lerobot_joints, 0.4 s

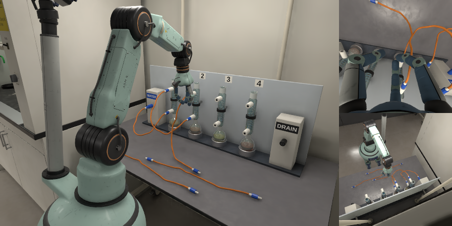R joints -8 12 92 -4 61 -61, 492 62 294, 10 -2 -99, 33 95 1, 20, tips 0 -34 146, 9 5 147, -8 5 147. Torso joints 264. Base. Camera -368 -545 629, 72 59 -35, 63 -77 -1
{"j1.pos": -8.5, "j2.pos": 12.2, "j3.pos": 92.5, "j4.pos": -3.9, "j5.pos": 61.3, "j6.pos": -60.8, "grip.pos": 14, "thumb_x.pos": 0.0, "thumb_y.pos": -34.2, "thumb_z.pos": 146.2, "index_x.pos": 8.9, "index_y.pos": 4.9, "index_z.pos": 146.5, "middle_x.pos": -8.5, "middle_y.pos": 4.9, "middle_z.pos": 146.6, "t1.pos": 263.7, "forward.pos": 0.0, "left.pos": 0.0, "turn_left.pos": 0.0}

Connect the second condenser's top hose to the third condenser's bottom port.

{"j1.pos": -3.2, "j2.pos": 9.7, "j3.pos": 107.2, "j4.pos": -7.2, "j5.pos": 50.5, "j6.pos": -35.4, "grip.pos": 14, "thumb_x.pos": 0.0, "thumb_y.pos": -34.2, "thumb_z.pos": 146.2, "index_x.pos": 8.9, "index_y.pos": 5.0, "index_z.pos": 146.5, "middle_x.pos": -8.1, "middle_y.pos": 4.8, "middle_z.pos": 146.4, "t1.pos": 263.7, "forward.pos": 0.0, "left.pos": 0.1, "turn_left.pos": 0.0}
